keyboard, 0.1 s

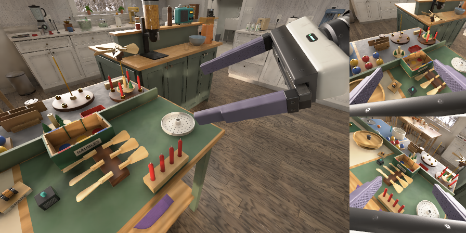R 59 128 249, -83 49 28, 19 -24 95, 128. L -403 107 83, -12 51 85, 93 -23 27, 128. Base. Head 5 38. Camera 449, 0 61 79, 100 0 0

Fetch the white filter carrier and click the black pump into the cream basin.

L> d4 r4 w7 e2 l1 x40
